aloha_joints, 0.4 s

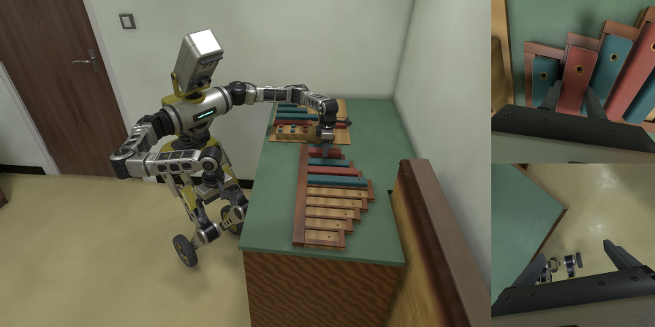R joints 101 42 -91 85 -82 97 -137, 502 -229 899, 0 0 -100, 0 -100 0, 110. L joints 72 58 -59 89 -100 104 67, 475 355 837, 0 0 -100, 64 -77 0, 43. Torso joints 269. Base. Camera 1179 -609 1652, -64 48 -60, 64 77 -7
[1.248, 1.011, -1.035, 1.554, -1.752, 1.823, 1.168, 0.39, 1.767, 0.739, -1.586, 1.478, -1.437, 1.700, -2.395, 1.00, 0.269, 0.000, 0.000, 0.000]

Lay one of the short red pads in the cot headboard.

[1.220, 1.032, -1.042, 1.603, -1.788, 1.779, 1.206, 0.30, 1.767, 0.739, -1.586, 1.478, -1.437, 1.700, -2.395, 1.00, 0.269, 0.000, 0.000, 0.000]
